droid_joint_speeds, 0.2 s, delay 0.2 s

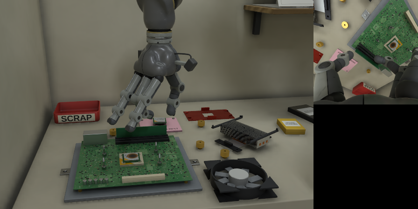R joints -10 33 -4 103 -10 51 -90, 602 61 101, 0 1 -100, 18 98 1, 57, tips 0 -47 174, 30 125 156, 0 33 161, -30 124 157. Torso joints 764. Base. Camera 202 707 398, 50 -80 -34, -85 -53 0

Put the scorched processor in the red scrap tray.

[-0.06, 0.15, 0.36, -0.21, -0.35, 0.10, -0.98, 0.73, 0.000, -0.015, 0.029, 0.000, -0.003, 0.005, 0.000, -0.008, -0.002, 0.000, 0.000, 0.000, 0.002, 0.000, 0.000, 0.00]
